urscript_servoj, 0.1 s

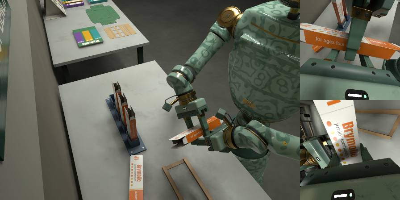R joints 52 7 -30 95 96 -110 -99, 524 24 229, 13 70 -70, 14 -71 -69, 53. L joints 79 38 -77 98 112 -57 -29, 525 27 214, 15 -74 -66, -98 -1 -22, 57. Torso joints 334. Base. Camera 949 297 847, -44 -58 -68, -78 62 -2
servoj([0.9120, 0.1178, -0.5185, 1.6548, 1.6687, -1.9232, -1.7291]) # right
rq_move(133) # right
servoj([1.3828, 0.6571, -1.3398, 1.7094, 1.9523, -0.9950, -0.5044]) # left
rq_move(123) # left
set_torso([0.334])
set_base([0.000, 0.000, 0.0000])

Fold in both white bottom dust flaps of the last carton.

servoj([0.9017, 0.1351, -0.5169, 1.6582, 1.6730, -1.9160, -1.6453]) # right
rq_move(140) # right
servoj([1.3013, 0.7055, -1.3198, 1.7522, 1.9083, -0.9228, -0.5769]) # left
rq_move(92) # left
set_base([0.000, 0.000, -0.0002])
